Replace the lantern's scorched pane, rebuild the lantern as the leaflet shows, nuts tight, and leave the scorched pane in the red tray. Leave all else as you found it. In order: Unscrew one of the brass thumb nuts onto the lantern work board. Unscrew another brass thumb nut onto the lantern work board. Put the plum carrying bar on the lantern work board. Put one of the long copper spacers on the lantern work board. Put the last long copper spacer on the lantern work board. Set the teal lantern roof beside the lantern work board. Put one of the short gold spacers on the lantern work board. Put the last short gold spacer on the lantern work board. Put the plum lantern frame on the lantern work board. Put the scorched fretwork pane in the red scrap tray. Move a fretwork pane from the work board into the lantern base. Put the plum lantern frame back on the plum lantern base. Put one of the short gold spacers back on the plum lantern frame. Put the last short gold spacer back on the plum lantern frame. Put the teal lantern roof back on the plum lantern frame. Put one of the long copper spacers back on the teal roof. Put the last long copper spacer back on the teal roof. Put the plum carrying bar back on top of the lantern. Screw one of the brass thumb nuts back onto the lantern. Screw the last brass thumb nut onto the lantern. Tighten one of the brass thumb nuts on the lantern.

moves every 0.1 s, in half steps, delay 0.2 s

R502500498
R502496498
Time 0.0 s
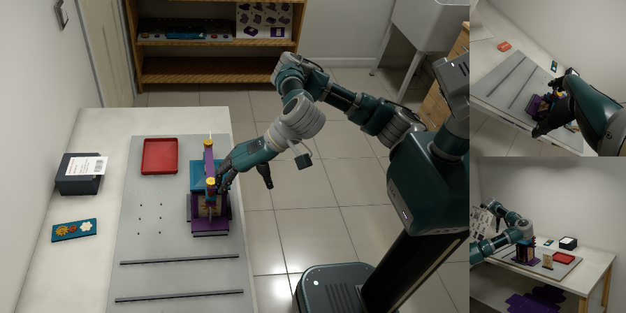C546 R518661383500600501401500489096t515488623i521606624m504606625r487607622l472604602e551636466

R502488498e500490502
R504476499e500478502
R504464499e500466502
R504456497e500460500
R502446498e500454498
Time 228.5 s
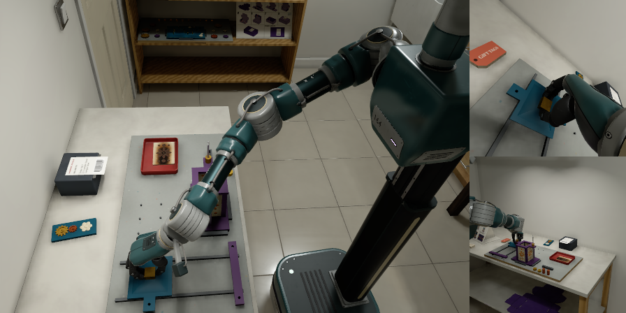C546 R459713353500600499400500490025t515526624i524566625m507567625r490541566l479539560e528643425

Rt501512497i499495499m499495498r500500497l501500497
Rt502519494i499492497m499492496
Rr500500497l501501497
R502496500t502518495i499491497m500491497r500500497l501500497
R502490500l501500497
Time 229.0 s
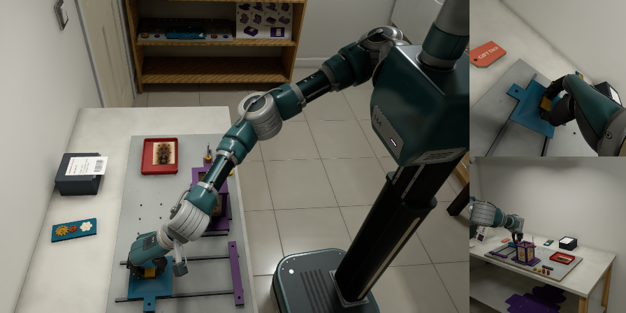C546 R459714353500600499400500490021t515528624i524565625m506565625r490541564l479539557e528643425

R502472500r500500497l500500498
R504446502l500500498
R507420507r500501497l500501498e475464535
R512402517
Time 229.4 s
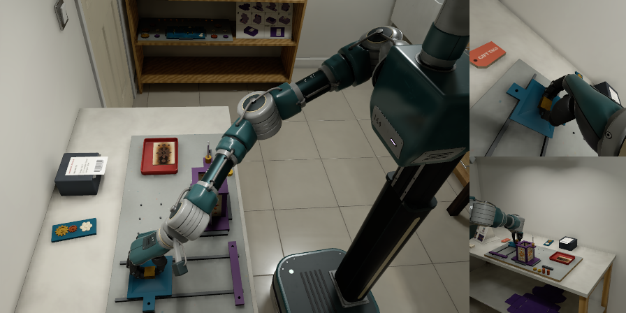C546 R459710353500600499400500490021t515529624i524564625m507565625r490541560l479539554e526641427

R517394527
R523396534t501518495r499501498l500501499
R528402543e480458564
R535408551e485460572
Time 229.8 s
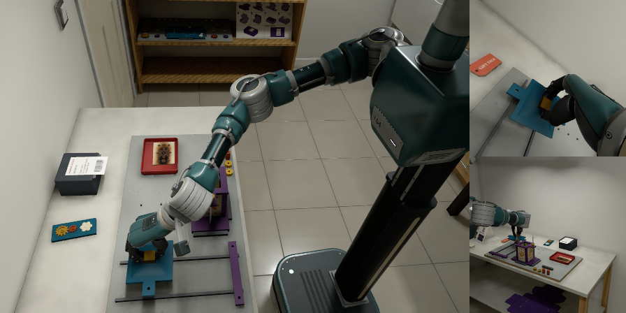C546 R462691357499600499400499491021t515529624i524564625m507565625r490541558l479540552e520633438

R538414561m499490496r500501499l500501499e489462575
R545424566e496470579
R547432572e500470580
R552440577
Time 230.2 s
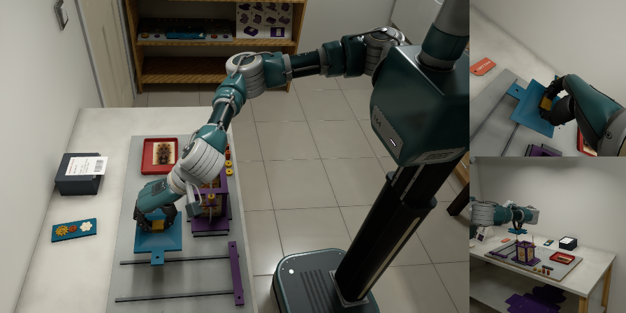C546 R467676367499600499400499491021t515529624i524564625m506565625r490542556l478541551e518627450

R552448581
R554456583
R557464587
R559474589502498498500
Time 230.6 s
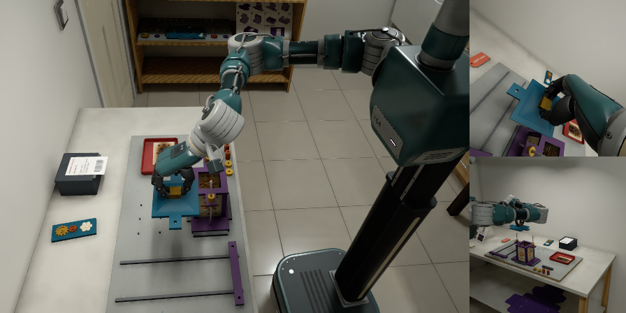C546 R478662385499600499400499491021t515529624i524564625m506565625r490543556l478542551e520621471

R559484589e537486589
R556496585
R547506570
R533518547
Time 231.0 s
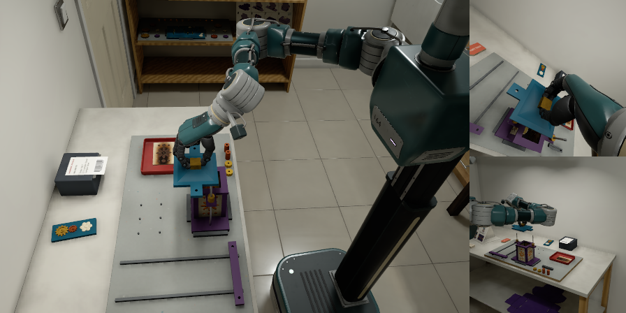C546 R488658400499600499401499490021t515529624i524564625m506565625r490543556l478542551e525620485

R518520522
R507514507
hold
hold
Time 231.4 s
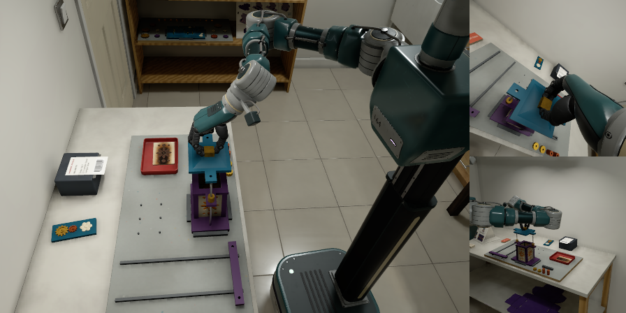C546 R494661412500600499401500490021t515529624i524564625m506565625r490543556l478542551e531621497

hold
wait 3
R504502496502500500500
R504504496
R504508496502500500500
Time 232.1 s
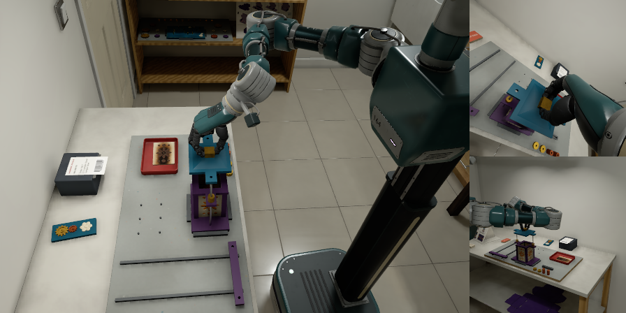C546 R494662412500600500401500490021t515529624i524564625m506565625r490543556l478542551e531621496

R502508498
R504506500
R502504500
hold
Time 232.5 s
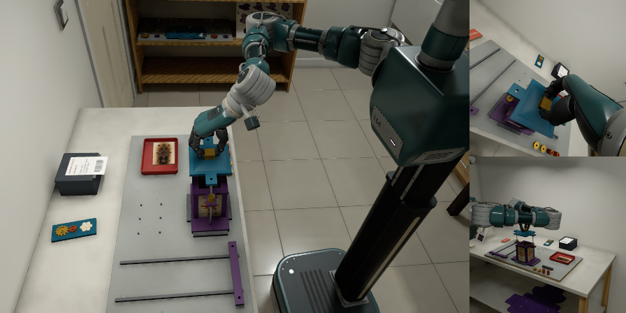C546 R494663411500600501401500490021t515529624i524564625m506565625r490543556l478542551e531621496

hold
hold
R504514498
R504530498
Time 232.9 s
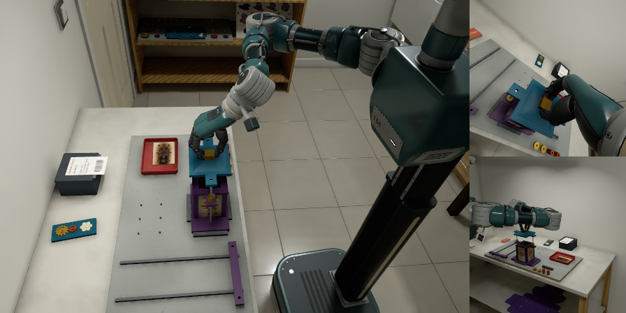C546 R494664412500600501401500490021t515529624i524564625m506565625r490543556l478542551e531622496

R504544498
R504546498
R504546498
R504542498e506514501
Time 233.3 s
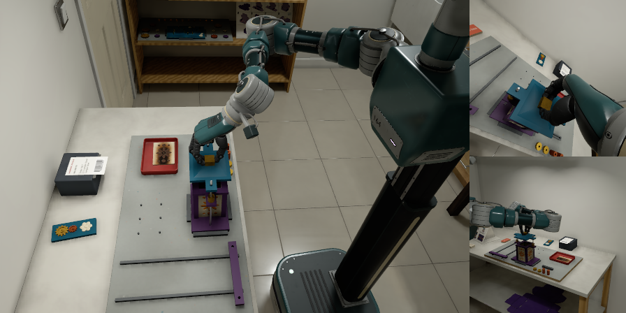C546 R494672412500600501401501490021t515529624i524564625m506564625r490543556l478542551e532626496

R504528498
R504514498t500518494m500491497
R502504498
hold
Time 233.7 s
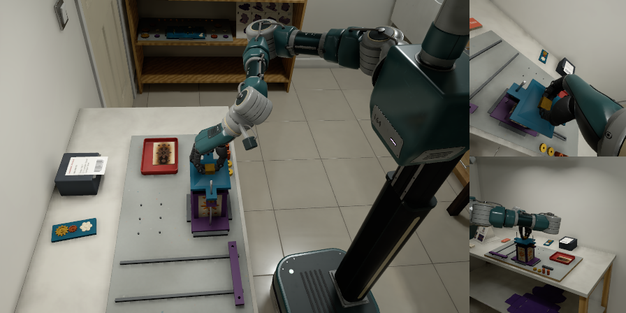C546 R495678411500600501401500490021t515529624i524564625m506565625r490543556l478542551e533628496

hold
Rt500509498i499495499m500495499
Rt500500501i500499500m500499500
Rt500499500i500501500m500501500
Rt500499500i500502500m500502500
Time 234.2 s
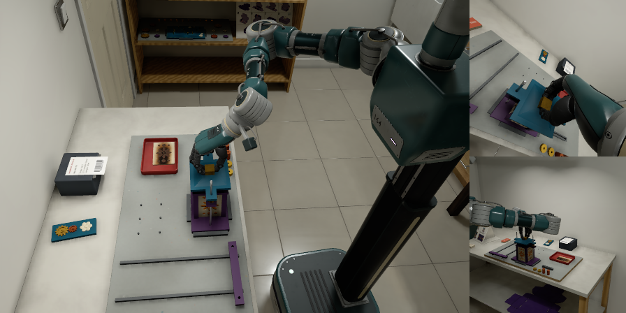C546 R494678411500600501401500490022t515527624i524565625m507565625r490543556l478542551e533628496

Rt500499499i500503500m500503500
Rt500498500m500503500
Ri500501500
R502500500502500500500t500499500m500502500
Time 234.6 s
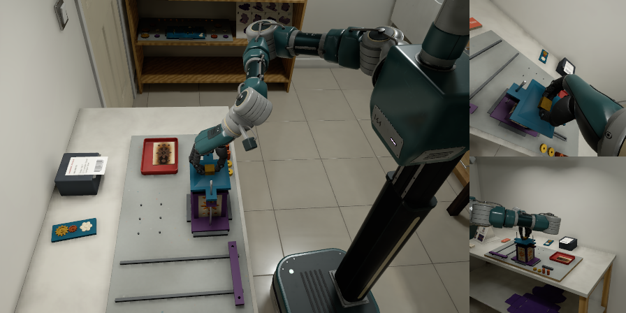C546 R494678411500600501401500490027t515526624i524568625m507567625r490543556l478542551e533628496

R502490500t500499500i500501500m500502500
R502474498
R506454501t501502500i499500500m500499500r500497510l501497509
R511440507t501509499i499496500m500495499r500498509l501497508
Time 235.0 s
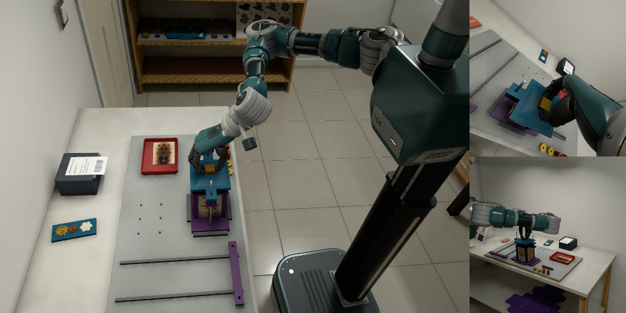C546 R494676412501600502401501490030t514524624i524569625m507570625r490543556l478542551e532627496

R522440524t500501500i500499500m500499500r500499508l500498507
R535450547t501507498i500497499m500497499r500500502l500500501
R547472570498500500500t500498500i501499500m500499500r500500501l500500501
R550496586t500504500i500498500m500498500e576474583
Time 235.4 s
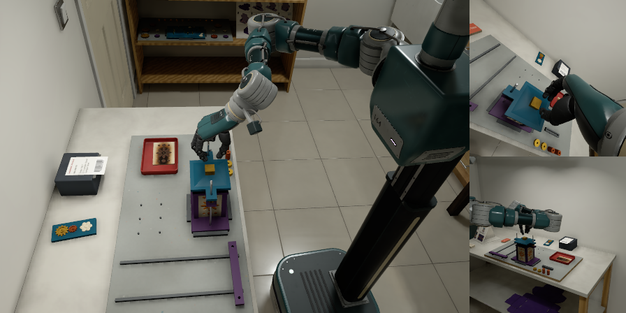C546 R498665417500600501401500490023t515529624i523566625m507567625r490540566l479539559e535622501

R547520592t501510498i499495499m499495499r500500497l500501498
R539536593t501517495i499492498m499492497l501500497
R531550591t499495501i500502501m500501501r500500501l500500501
R523558588r500500502l500500502
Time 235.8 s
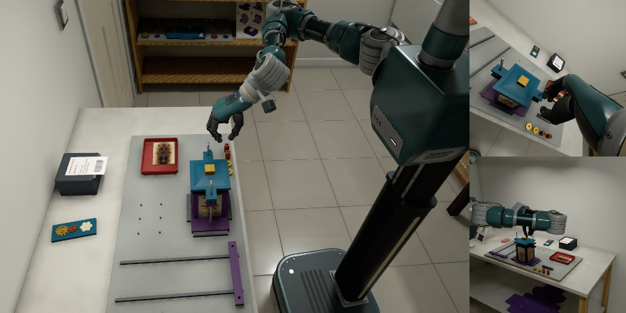C546 R507668435500600500401500490007t516539621i523561624m506561623r490540563l479539557e552618518

R514568585500502500500l500500502
R508574580r500500501
R503584572m500501500
R500590562
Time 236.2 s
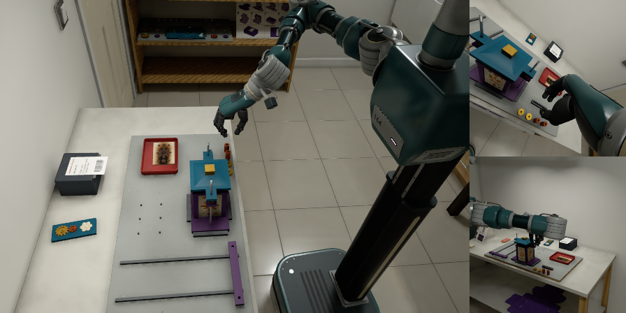C546 R509679451500600500400500490021t515529624i523565626m506565625r490540565l478539559e566616527

R499594550
R500596538
R500586524
R501566512
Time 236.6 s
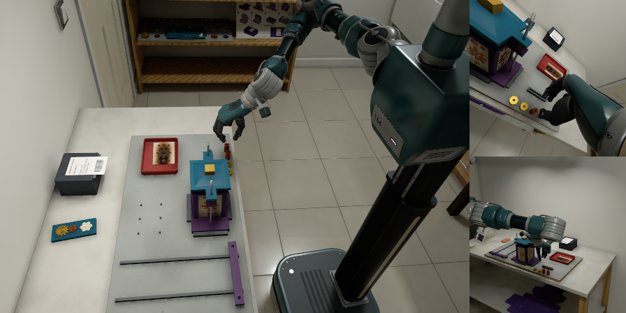C546 R509700464500600500400500490022t515528624i523566626m506566625r490540566l478539559e573616530

R502542502
R502520500
R502506498
R502502498
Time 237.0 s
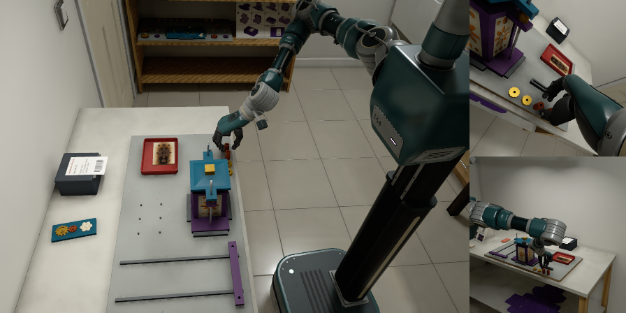C546 R508711466500600501400500490022t515528624i523566626m506566625r490540566l478539559e571620528

hold
hold
hold
R504508498
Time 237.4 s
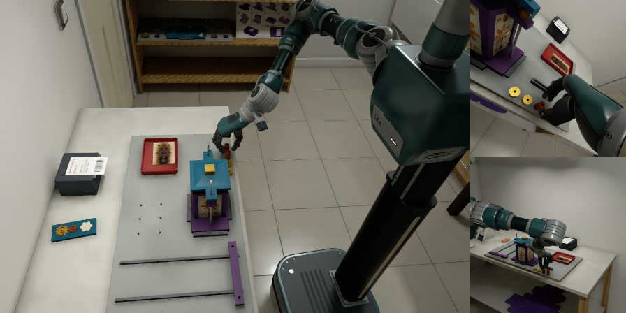C546 R508711466500600501400500490022t515528624i523566626m506566625r490540566l478539559e571620528

R504518496
R504526498
R504526498t500503500i500496500m500497500
R504518498t500505500i500494500m500495500
R502510498i500494500m500495500
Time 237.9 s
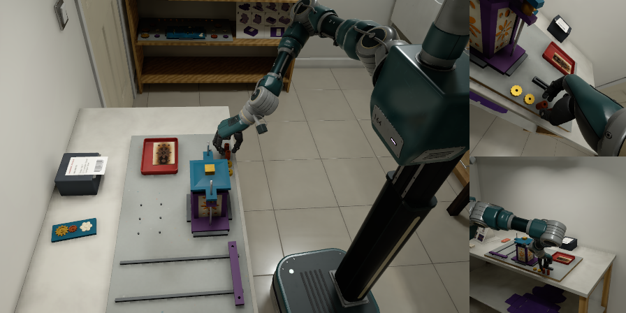C546 R509715466500600501400500490022t515528624i523566626m506566625r490540566l478539559e570622527

Rt500504500i500494500m500495500
Rt500502500m500495500
Rt501504499i500497499m500499499
Rt501509497i499497498m500498498r500500497l500501498
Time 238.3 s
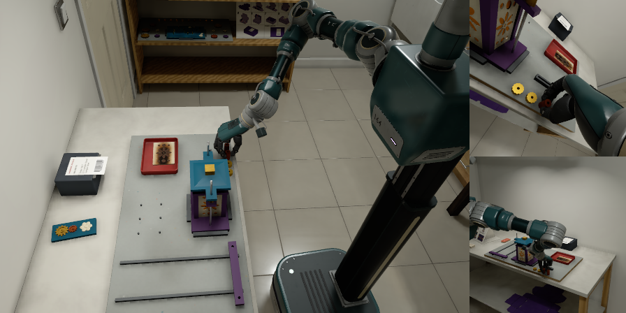C546 R509717466500600501400500490013t515532624i524560626m506561626r490540566l478539559e569623527

Rt502512496i499496498m500497498l501500497
Ri499495498m500496498r500500497l501501497
Rt501510497i499493498m500494498r500500497l501501497
R504496498r500500497
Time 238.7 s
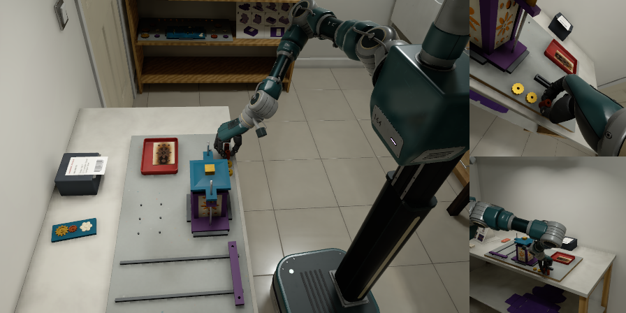C546 R509717466500600501400500490010t515534624i524559626m506560625r490540563l479539557e569623527

R504490498r500500497l500500498
R502472498r500500497l500500498
R501446494
R502422482r500501497l500501498
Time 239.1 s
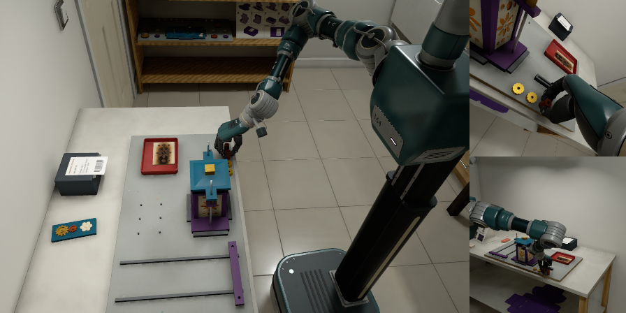C546 R509716466500600501400500490010t515534624i524559626m507560625r490540560l479540554e570622528

R505408465
R505404449e494478501
R506408437r500501499l500501499
R505414425
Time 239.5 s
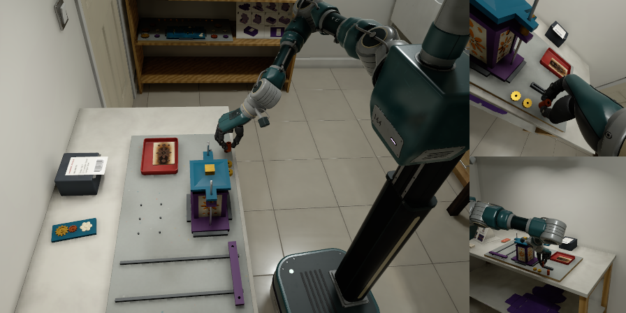C546 R509700461500600500400500491010t515534624i524559626m507560625r490541557l478541552e572617529

R506422419
R502426413r499501499
R497432410
R493438406
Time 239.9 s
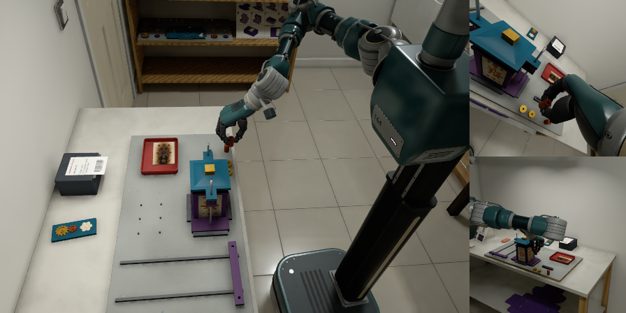C546 R510683447500600500400500491010t515534624i524559626m507560625r490542556l478542551e562619524

R489442405e409512434
R485448403e408506422
R480452401e411500414
R476456400
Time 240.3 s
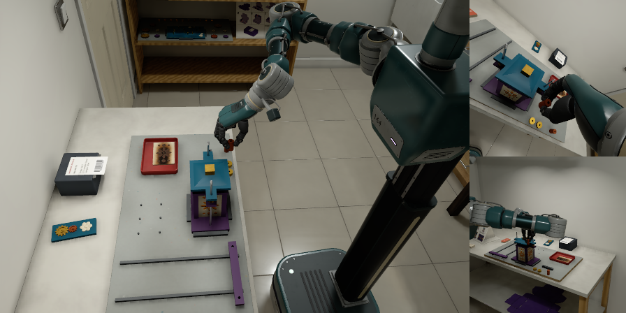C546 R509672430500600500400500491010t515534624i524559626m507560625r490543556l478542551e548622514

R468460401
R465470403
R463480407
R468492423e463498427
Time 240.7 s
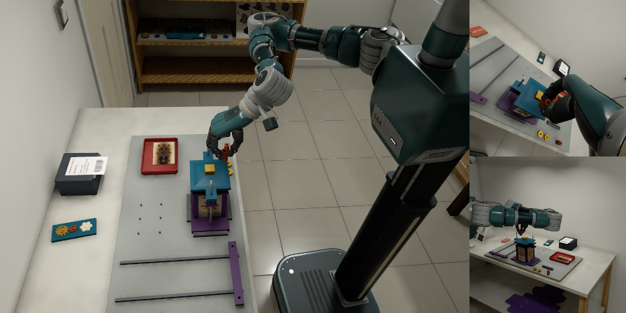C546 R503662408500600500400500491010t515534624i524559626m507560625r490543556l478542551e528622490

R477506446e477498454
R489512473e492504477
R497510490
hold
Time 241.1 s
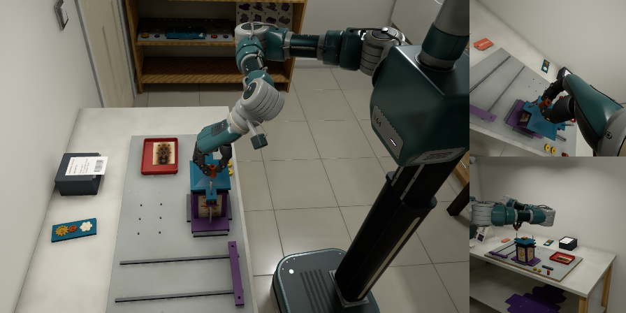C546 R497662394501600501400501490010t515534624i524559626m507560625r490543556l478542551e522622479

hold
R504500498
hold
hold
hold
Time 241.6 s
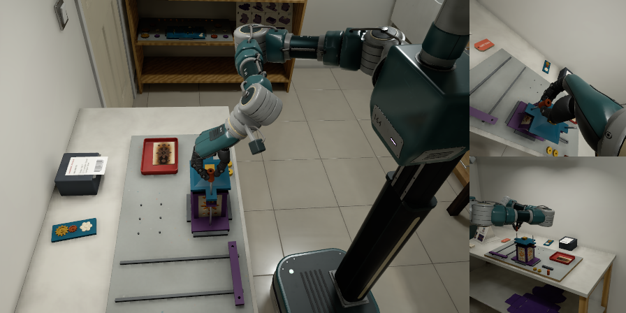C546 R496663393500600500400500490010t515534624i524559626m507560625r490543556l478542551e523623479

R504502498498500504500
R506504497499500506500
R506508497
R506508497
R504508498
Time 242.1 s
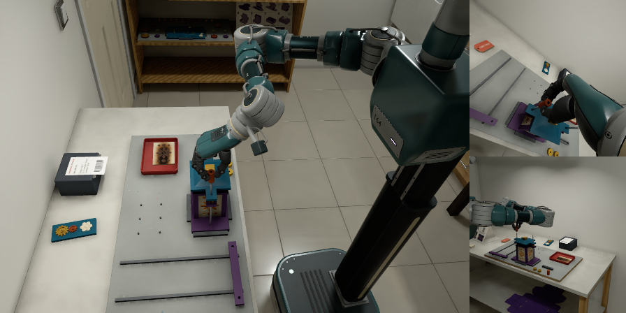C546 R497664393498600500400498490010t515534624i524559626m507560625r490543556l478542551e523624479

R502504498500500502500
R502502500
hold
hold
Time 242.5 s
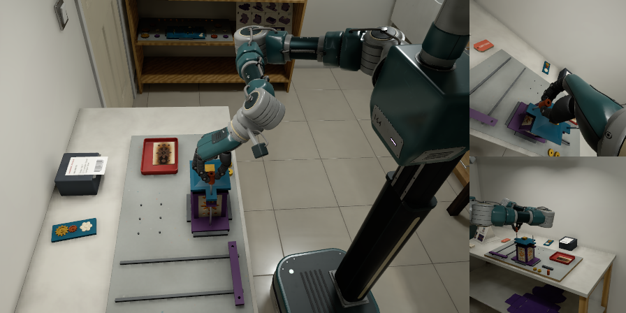C546 R497665393497600500400497491010t515534624i524559626m507560625r490543556l478542551e523624479

hold
R502514498
R504528498
R504538498
R504538500
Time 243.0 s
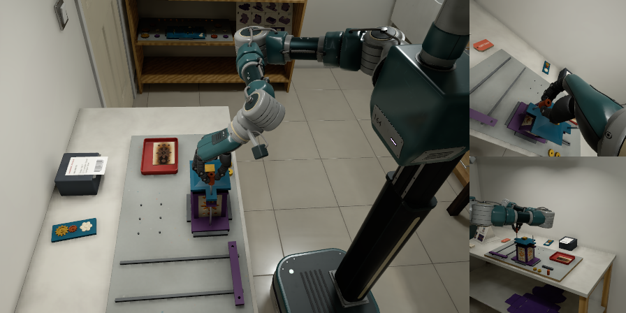C546 R497668393497600500400497491010t515534624i524559626m507560625r490543556l478542551e523626479

R504540500
R504536498
R502526498e502506500
R502514498
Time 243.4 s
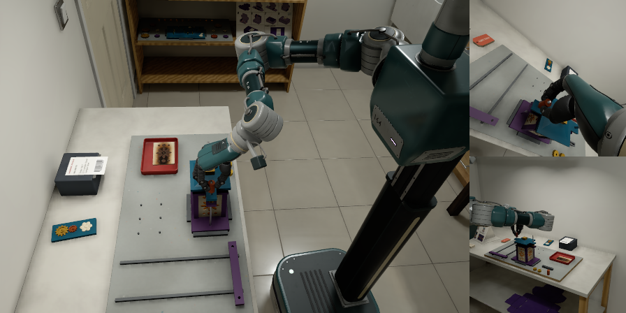C546 R497676394497600500401497490010t515534624i524559626m507560625r490543556l478542551e525630479

hold
hold
hold
Rt501505499i499497499m499497499
Rt500501500i500499500m500499500
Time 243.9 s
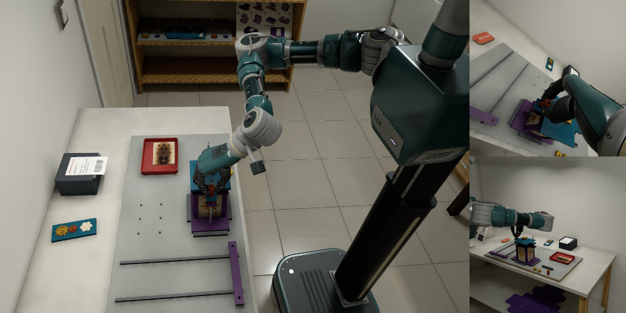C546 R497678393497600500400497491011t515533624i524559626m506560625r490543556l478542551e525630479

Rt500499500i500501500m500501500
Rt500499500i500502500m501502500
Rt500498500i500502500m500503500
Rt500497500i500503500m500503500
hold
Rt500499500i500503500r500500503l501498503
Rr500499504l500499503
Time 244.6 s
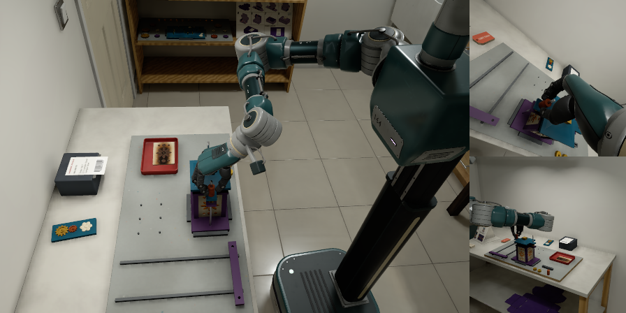C546 R497678393497600500400497491018t515530624i524563626m507564626r490543556l478542551e525630479

Rr500498507l501498505
R504494500t500498500i500502500m500502500r500500504l500499503
R502486500r500500504
R502476498l500500502
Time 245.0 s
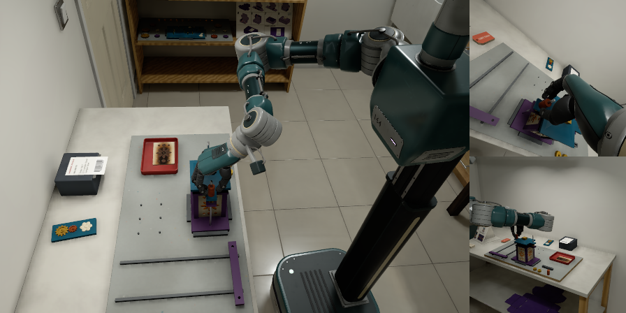C546 R497677394497600500400497491020t515529624i524565626m507565626r490541562l478540556e525630479

R502470498r500500502
R502456502r500500502
R501438510l501500501
R499426526r500499501l501500501
